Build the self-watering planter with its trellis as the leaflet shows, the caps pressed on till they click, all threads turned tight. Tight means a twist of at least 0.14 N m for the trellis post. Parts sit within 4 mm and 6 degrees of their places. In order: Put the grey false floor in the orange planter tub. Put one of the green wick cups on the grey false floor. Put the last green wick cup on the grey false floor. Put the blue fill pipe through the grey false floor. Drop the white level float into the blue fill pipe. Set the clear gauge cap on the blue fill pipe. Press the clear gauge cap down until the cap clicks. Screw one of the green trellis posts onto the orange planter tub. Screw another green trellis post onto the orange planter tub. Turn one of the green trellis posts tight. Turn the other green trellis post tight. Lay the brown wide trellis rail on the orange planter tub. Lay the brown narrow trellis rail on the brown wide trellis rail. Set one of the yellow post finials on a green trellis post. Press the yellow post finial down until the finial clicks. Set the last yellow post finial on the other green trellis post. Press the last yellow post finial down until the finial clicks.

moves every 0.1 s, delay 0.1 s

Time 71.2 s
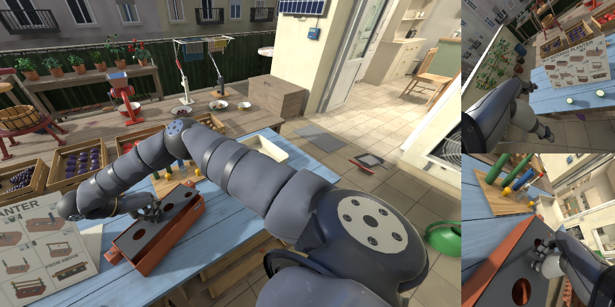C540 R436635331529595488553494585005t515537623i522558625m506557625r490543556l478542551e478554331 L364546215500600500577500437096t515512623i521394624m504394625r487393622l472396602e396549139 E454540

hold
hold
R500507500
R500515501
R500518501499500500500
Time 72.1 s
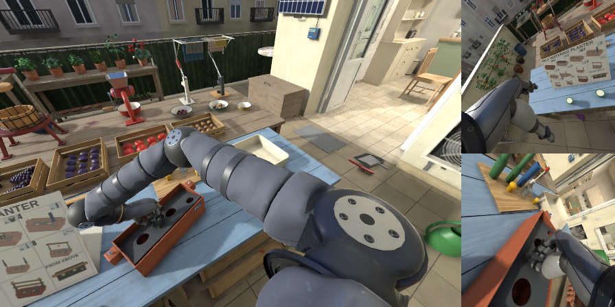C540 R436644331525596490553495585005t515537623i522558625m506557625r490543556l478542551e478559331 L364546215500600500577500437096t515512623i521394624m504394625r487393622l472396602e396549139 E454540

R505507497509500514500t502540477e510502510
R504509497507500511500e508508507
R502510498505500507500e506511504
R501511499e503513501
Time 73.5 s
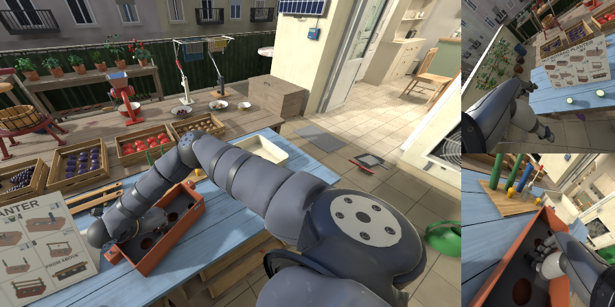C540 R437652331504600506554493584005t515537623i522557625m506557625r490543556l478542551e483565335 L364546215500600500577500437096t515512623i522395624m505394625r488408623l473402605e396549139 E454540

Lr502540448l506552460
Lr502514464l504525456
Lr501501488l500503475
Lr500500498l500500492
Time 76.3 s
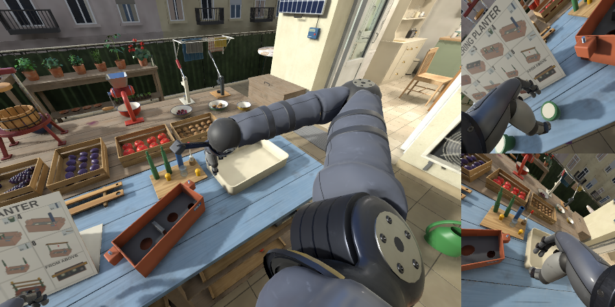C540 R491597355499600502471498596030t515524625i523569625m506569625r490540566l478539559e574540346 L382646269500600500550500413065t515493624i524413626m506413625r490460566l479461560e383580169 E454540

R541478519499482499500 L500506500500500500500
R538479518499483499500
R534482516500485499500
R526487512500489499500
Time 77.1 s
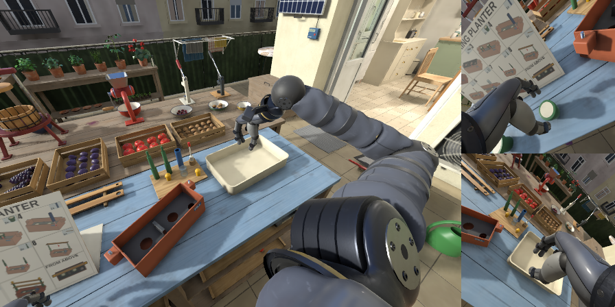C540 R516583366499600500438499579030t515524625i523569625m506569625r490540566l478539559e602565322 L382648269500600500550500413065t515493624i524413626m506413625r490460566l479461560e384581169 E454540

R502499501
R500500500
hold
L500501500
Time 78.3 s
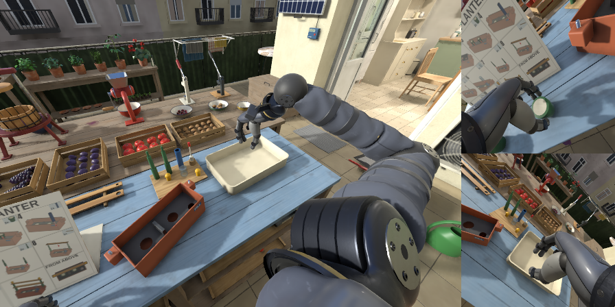C540 R517583366500600500437500578030t515524625i523569625m506569625r490540566l478539559e603565322 L383655268500600500550500413049t515485624i524420626m506421625r490460566l479461560e385584170 E454540

Lt500496500i500505500m500505500
Lt500501500i500506500m501500500
Lt500497500i500502500m500502500
Lt500489498i499504499m500505498r500500498l500500498
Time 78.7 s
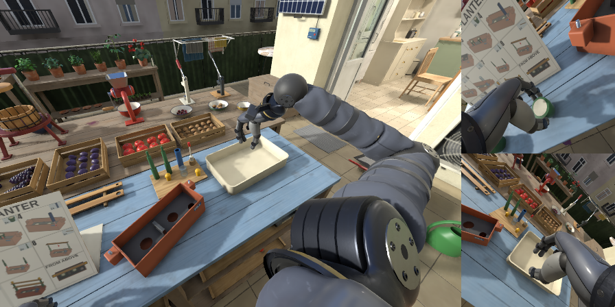C540 R517583366500600500437500578030t515524625i523569625m506569625r490540566l478539559e603565322 L383655268500600500550500413045t515485625i524425626m506424626r490460566l479461560e385584170 E454540

Lt501480496i499507498m500509497r500500497
Lt501479496i499509498m500509497r500500497l501500497
L500498500t501479496i499511498m500511497r500500497
L500489500r500500497l501499498
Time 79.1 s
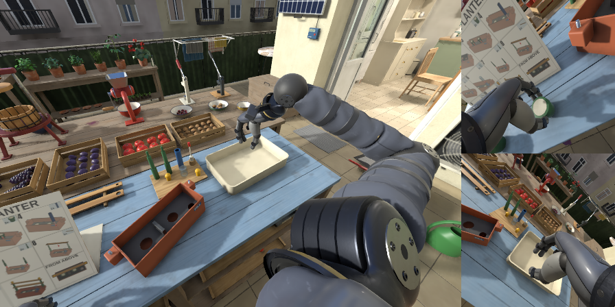C540 R517583366500600500437500578030t515524625i523569625m506569625r490540566l478539559e603565322 L383655268500600500550500413042t515482624i524425625m506425625r490460563l479461557e385584170 E454540

L500478500r500500497l500500498
L502465502500502500500t502479496r500500497l500500498
L504454505500504500500
L508451511500504500500r500499497l500499498e492483506
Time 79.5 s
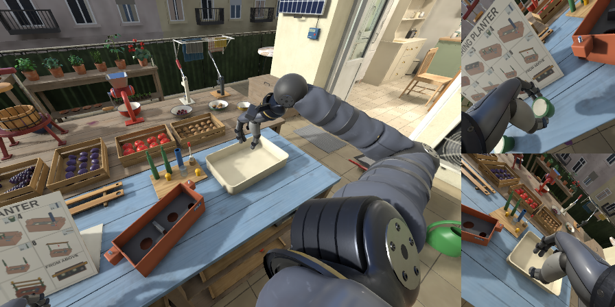C540 R517583366500600500437500578030t515524625i523569625m506569625r490540566l478539559e603565322 L384643269500600500548500412042t515483624i524425625m506425625r490460560l479460554e384581168 E454540

Re499503501 L513453516500504499500e491486514
L519458524500504499500e490493524
L524465530500504500500r499499499l500499498
L528475535499505500500
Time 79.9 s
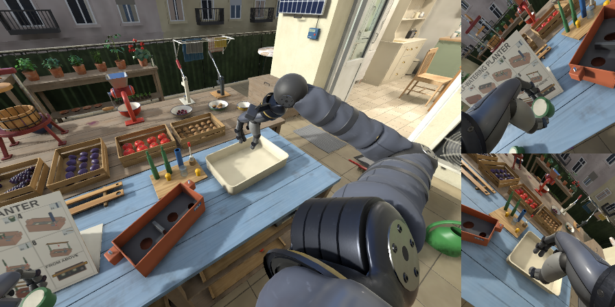C540 R517583366500600500438500578030t515524625i523569625m506569625r490540566l478539559e602566322 L391623277500600500542500409042t515483624i524425625m506425625r490459557l479459552e380575174 E454540

L530483538499505500500
L532490540500504500500r500499499
L533495541501504500500e502506551
L533500542501504500500
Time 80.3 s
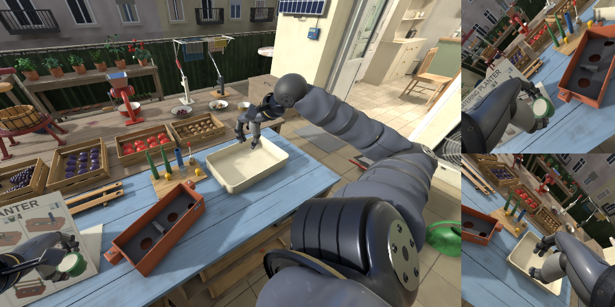C540 R517583366500600500438500578030t515524625i523569625m506569625r490540566l478539559e602566322 L405617294500600500536499407042t515483624i524425625m506425625r490458556l478459551e378578195 E454540

L532503541500504500500
L533506541500504500500
L533506541501504500500
L533507540501504500500e519504544
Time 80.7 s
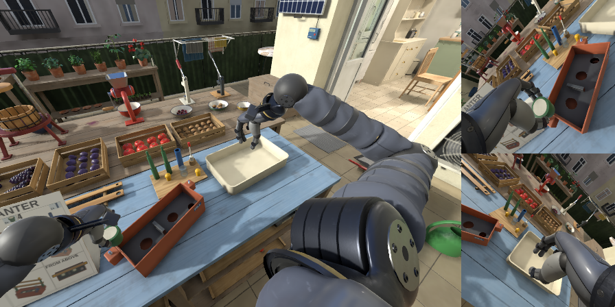C540 R517583366500600500438500578030t515524625i523569625m506569625r490540566l478539559e602566322 L420618312500600499530499405042t515483624i524425625m506425625r490458556l478459551e383581218 E454540

L532508540500504500500e521502543
L532510540500504500500e524503541
L532514539501504500500
L530519537501505500500
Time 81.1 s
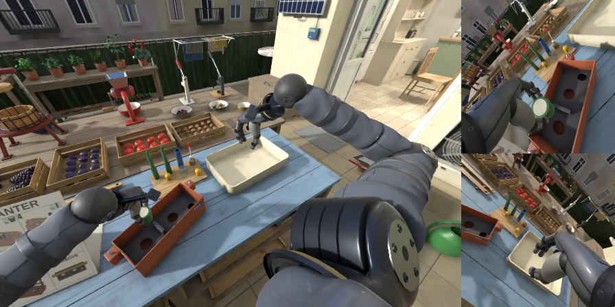C540 R517583366500600500438500578030t515524625i523569625m506569625r490540566l478539559e602566322 L435623330500600499524499403042t515483624i524425625m506425625r490458556l478459551e393583237 E454540

L527525533501504500500
L518528523501503500500
L510527512501503500500
L504522504
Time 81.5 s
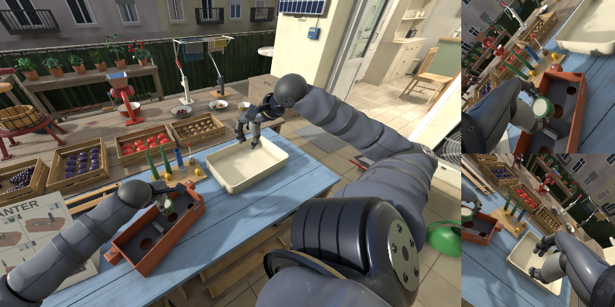C540 R517583366500600500438500578030t515524625i523569625m506569625r490540566l478539559e602566322 L445634342500600499518499402042t515483624i524425625m506425625r490458556l478459551e405587249 E454540

L500515501
L499509500
L499505499
L500503499
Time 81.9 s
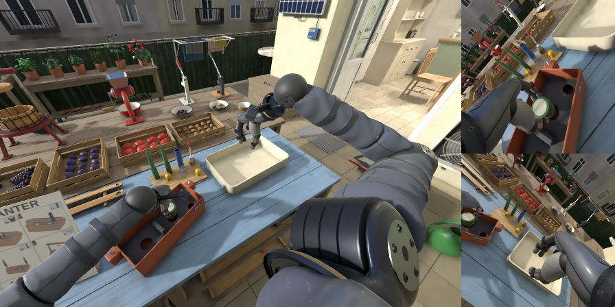C540 R517583366500600500437500578030t515524625i523569625m506569625r490540566l478539559e602566322 L446639343500600500517500401042t515483624i524425625m506425625r490458556l478459551e408590249 E454540

Le499497501
hold
hold
hold
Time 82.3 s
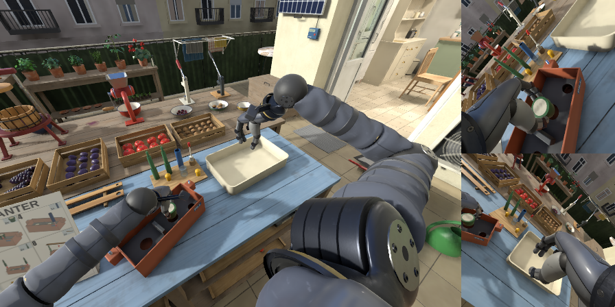C540 R517583366500600500438500578030t515524625i523569625m506569625r490540566l478539559e602566322 L446640343500600500517500401042t515483624i524425625m506425625r490458556l478459551e408590249 E454540

L500504500499500500500
L500510499
L501514499
L501516499
L501516499
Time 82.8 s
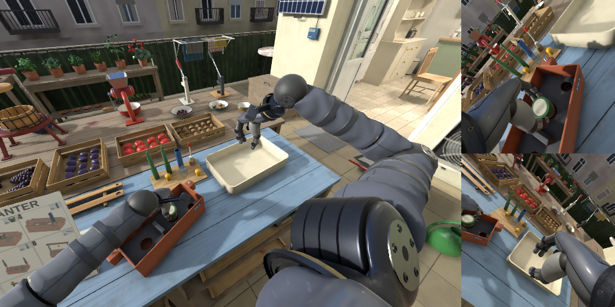C540 R517583366500600500438500578030t515524625i523569625m506569625r490540566l478539559e602566322 L446644343500600499517499402042t515483624i524425625m506425625r490458556l478459551e409592249 E454540

L500515500
L500513500
L500510500
L500505500
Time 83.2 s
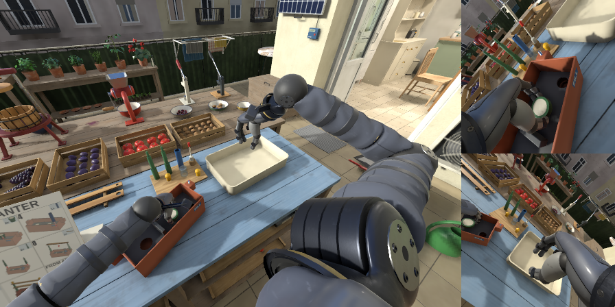C540 R517583366500600500438500578030t515524625i523569625m506569625r490540566l478539559e602566322 L446651343500600499517499402042t515483624i524425625m506425625r490458556l478459551e411595248 E454540

hold
hold
Lt501484498i499508499m500507499r500499500
Lt500495500i500503500m500503500r500499500
Lt500501500i500499500m500499500r500501500
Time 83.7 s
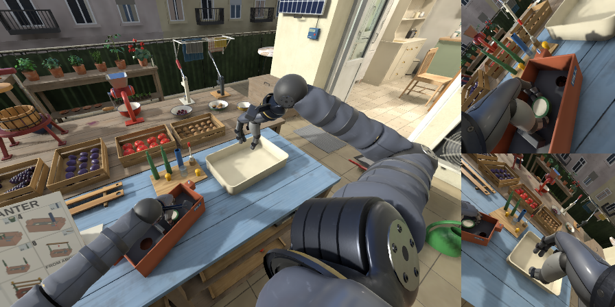C540 R517583366500600500437500578030t515524625i523569625m506569625r490540566l478539559e602566322 L446652343500600499517499401042t515483624i524425625m506425625r490458556l478459551e411595248 E454540

Lt500502500i500498500m500498500r500501500
Lt500503500i500497500m500497500
Lt500504500i500496500m500496500
Lt500505500i500494500m500494500r500500503l500500503
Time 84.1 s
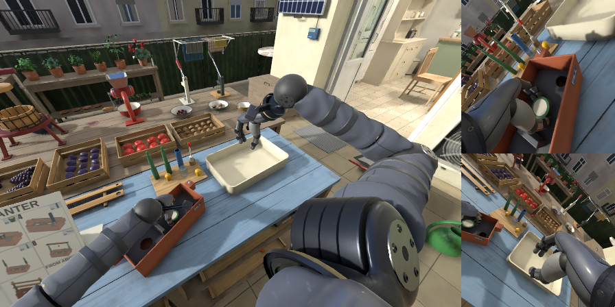C540 R517583366500600500437500578030t515524625i523569625m506569625r490540566l478539559e602566322 L446652343500600499517499401047t515486625i524423625m506423626r490458556l478459551e411595248 E454540

Lt500503500r500501504l500501503
Lr500501507l501502506
Ll500501504
Lr500501505
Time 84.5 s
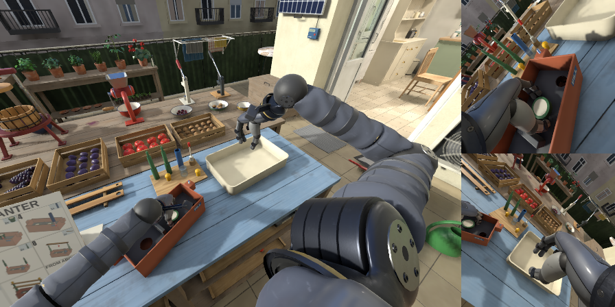C540 R517583366500600500437500578030t515524625i523569625m506569625r490540566l478539559e602566322 L446652343500600499517499401057t515490625i524417626m506417625r490459561l478460555e411595248 E454540

Lr500500502l500500502
L500498500r500500502
L500490500
L500478500l501500501
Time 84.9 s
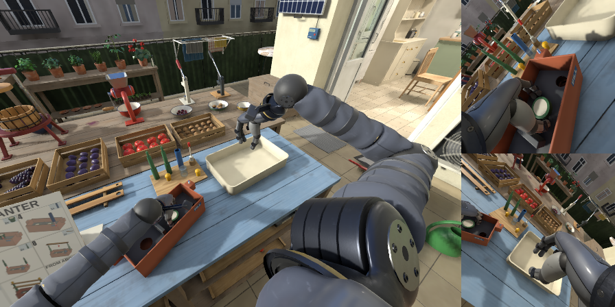C540 R517583366500600500438500578030t515524625i523569625m506569625r490540566l478539559e602566322 L446652343500600499517499402057t515490625i524417625m506417625r490460565l478460558e411595248 E454540

L500463499e490483504
L499453498t500504500i500496500m500496500e487477505
L492452492
L484457484500499500500l500501501
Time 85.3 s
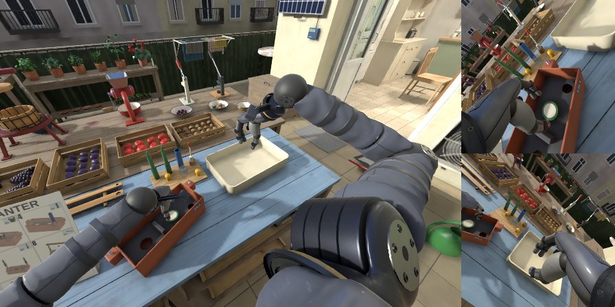C540 R517583366500600500437500578030t515524625i523569625m506569625r490540566l478539559e602566322 L446637342500600500517500402059t515491625i524416626m507416625r490460566l479460559e407589249 E454540

L474471474500498500500
L466485465499498500500m500499500
L462496461499498500500e470497459
L462502460e472498455
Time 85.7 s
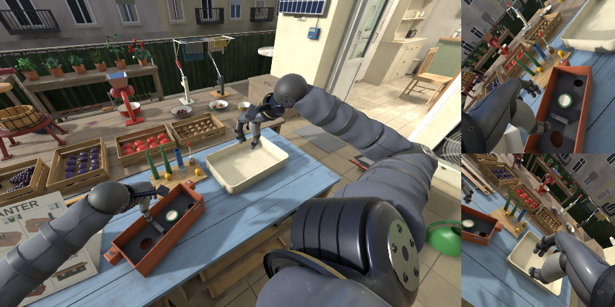C540 R517583366500600500437500578030t515524625i523569625m506569625r490540566l478539559e602566322 L435623332500600500520500402065t515494625i524413625m507413625r490460566l479461560e396584240 E454540

L462505461500499500500e476499453
L463507461500498500500e480498452
L463508461e484498452
L463508461499498500500e488499451
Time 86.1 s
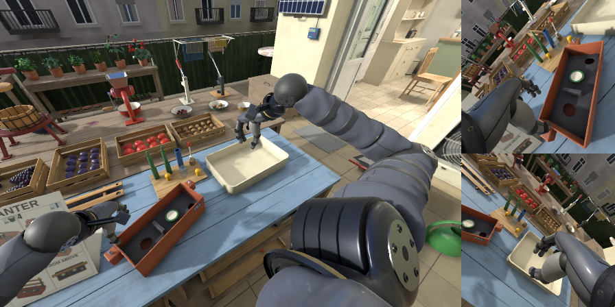C540 R517583366500600500437500578030t515524625i523569625m506569625r490540566l478539559e602566322 L418625315500600500522500402065t515494625i524413625m507413625r490460566l479461560e384583219 E454540

L462508461e490495450
L462508461500498499500e493492451
L462508461e496491452
L462507462500498500500e499490454
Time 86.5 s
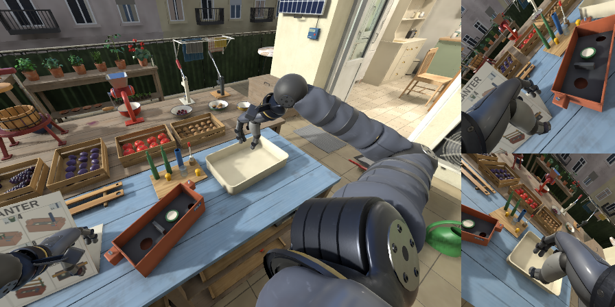C540 R517583366500600500437500578030t515524625i523569625m506569625r490540566l478539559e602566322 L401629298500600500525500403065t515494625i524413625m507413625r490460566l479461560e379581198 E454540

L463508462e501488457
L463508461500498500500
L462508461500498500500
L462508461500498500500
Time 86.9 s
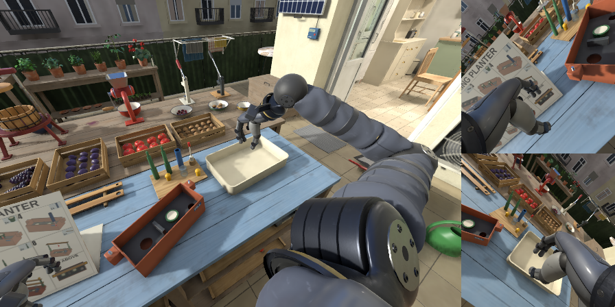C540 R517583366500600500437500578030t515524625i523569625m506569625r490540566l478539559e602566322 L383632281500600500527500404065t515494625i524413625m507413625r490460566l479461560e379576178 E454540

L463508461500498500500
L463508461
L462507462500498500500
L462507462
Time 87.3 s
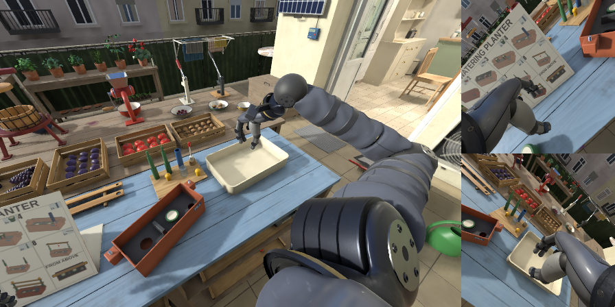C540 R517583366500600500437500578030t515524625i523569625m506569625r490540566l478539559e602566322 L366636264500600500530500404066t515494625i524413625m507413625r490460566l479461560e383570163 E454540

L463509461499498500500
L464511463
L470514469500499500500
L478517477500499500500
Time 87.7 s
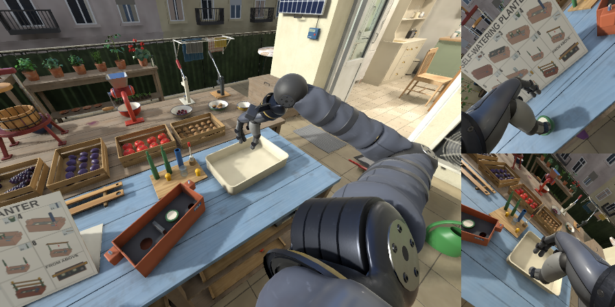C540 R517583366500600500437500578030t515524625i523569625m506569625r490540566l478539559e602566322 L349640247501600500532500405066t515494625i524413625m507413625r490460566l479461560e386567155 E454540

L488516487500499501500
L495514495
L499510499
L500506500
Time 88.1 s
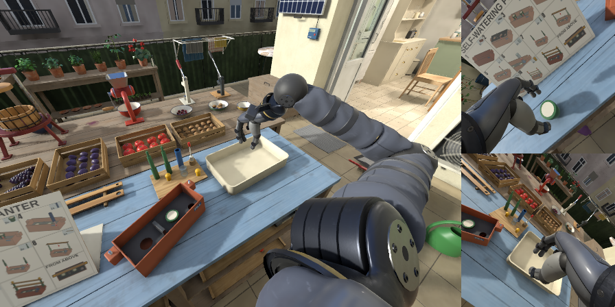C540 R517583366500600500438500578030t515524625i523569625m506569625r490540566l478539559e602566322 L343646241500600500534500406066t515494625i524413625m507413625r490460566l479461560e386568154 E454540

hold
hold
hold
L501508501e497500505
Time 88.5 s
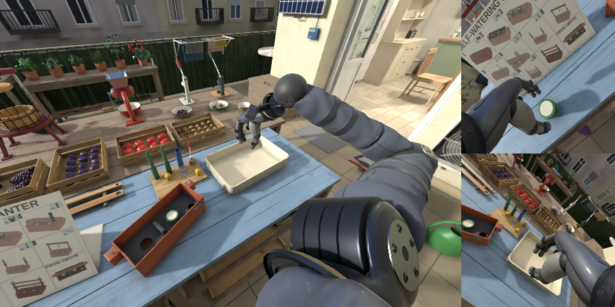C540 R517583366500600500438500578030t515524625i523569625m506569625r490540566l478539559e602566322 L343648241500600500534500406066t515494625i524413625m507413625r490460566l479461560e386569155 E454540

L502515502500499499500t500497500i500504500m500504500
L501516502t500496500i500505500m500505500
L501514501500500500500t500496500i500505500m500505500
L500508499t500496500i500505500m500505500
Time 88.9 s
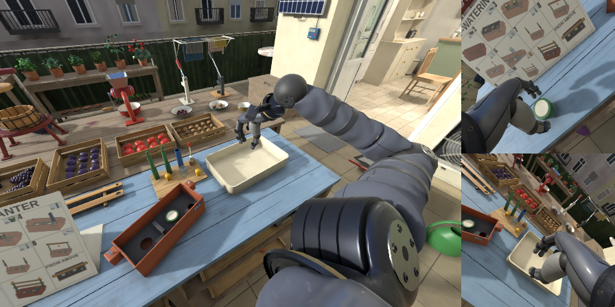C540 R517583366500600500437500578030t515524625i523569625m506569625r490540566l478539559e602566322 L343654241501600500534500406059t515491625i524417625m507417625r490460566l479461560e385570157 E454540

Lt500496500i500505500m500505500
Lt500496500i500505500m500505500
Lt500496500i500505500m500505500
Lt500496500i500505500m500505500
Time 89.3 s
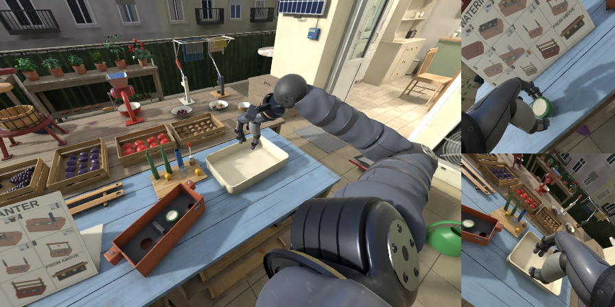C540 R517583366500600500437500578030t515524625i523569625m506569625r490540566l478539559e602566322 L343655241500600500534500406048t515486625i524423626m506423626r490460566l479461560e385571157 E454540

Lt500496500i500506500m500505500
Lt500499500i499501500m500501500
Lt500491499i499503499m500503499r500500499l500499499
Lt501482497i499507498m500507497r500500497l501500497
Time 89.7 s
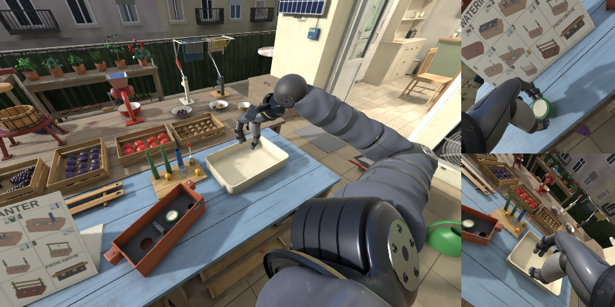C540 R517583366500600500438500578030t515524625i523569625m506569625r490540566l478539559e602566322 L343655241500600500534500406045t515486625i524426626m506426626r490460566l479461560e385571157 E454540

Lt501478496i499510498m499509497l501500497
L500498501r500500497l501500497
L501490501t502479496i499511498m500511497r500500497l501500497
L502479501r500500497
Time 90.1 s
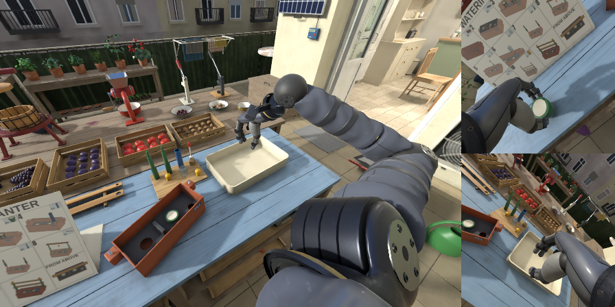C540 R517583366500600500438500578030t515524625i523569625m506569625r490540566l478539559e602566322 L343655241500600500534500406042t515484624i524427625m506426625r490460563l479461556e385571157 E454540

L506466504r500500497l500500498
L511457510
L519458519r500499497l500499498
L526464526
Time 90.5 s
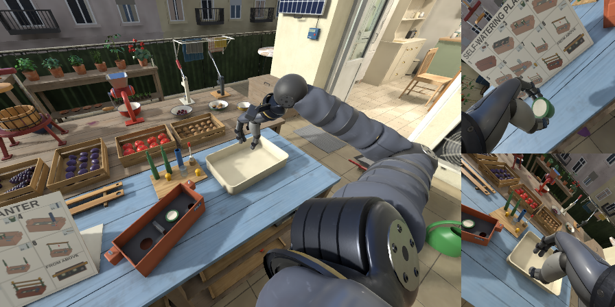C540 R517583366500600500438500578030t515524625i523569625m506569625r490540566l478539559e602566322 L347639245500600500534500406042t515484624i524427625m507426625r490460559l479461554e386566154 E454540

L531470530
L534475532r499499498l500499499
L536481534
L536484535
